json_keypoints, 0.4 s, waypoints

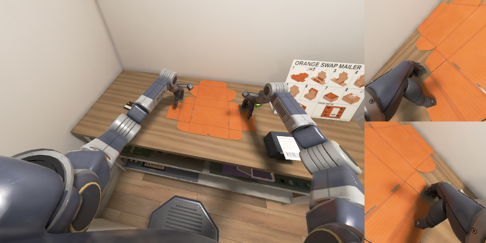R 684 -253 35, -16 -2 -99, 98 14 -16, 80, tips 15 0 124, 21 94 125, 4 94 125, -13 95 122, -28 95 107. L 684 157 35, -15 2 -99, -98 14 16, 80, tips 15 1 124, 21 -94 126, 4 -94 125, -12 -95 121, -28 -96 107. Base. Head 12 53. Camera 108 15 614, 59 12 -80, 20 -98 0
{"right": {"points": [702.9, -249.7, 153.0, 635.2, -259.6, 42.5, 732.5, -245.4, 26.5], "thumb": [14.7, -0.5, 124.3], "index": [20.9, 94.1, 125.4], "middle": [4.0, 94.4, 125.0], "ring": [-12.5, 94.9, 121.8], "little": [-27.7, 94.8, 107.1]}, "left": {"points": [702.4, 153.9, 153.5, 634.9, 163.6, 42.8, 732.8, 149.9, 27.2], "thumb": [14.9, 0.8, 124.5], "index": [21.0, -94.3, 125.6], "middle": [4.0, -94.4, 125.2], "ring": [-12.2, -95.2, 121.3], "little": [-27.6, -95.8, 106.6]}, "base": [0.0, 0.0, 0.000], "head": [0.202, 0.921]}

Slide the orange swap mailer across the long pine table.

{"right": {"points": [702.2, -250.5, 150.5, 635.7, -260.3, 39.4, 732.8, -246.2, 24.4], "index": [20.9, 94.6, 125.4], "middle": [4.0, 94.5, 125.0], "ring": [-12.6, 95.3, 121.8], "little": [-27.9, 96.7, 106.1]}, "left": {"points": [701.7, 154.1, 150.9, 634.8, 163.7, 39.8, 732.9, 149.9, 24.7], "thumb": [15.1, 0.3, 124.4], "index": [21.0, -94.7, 125.6], "middle": [4.0, -94.3, 125.7], "ring": [-12.3, -95.0, 121.3], "little": [-27.3, -96.0, 106.4]}}
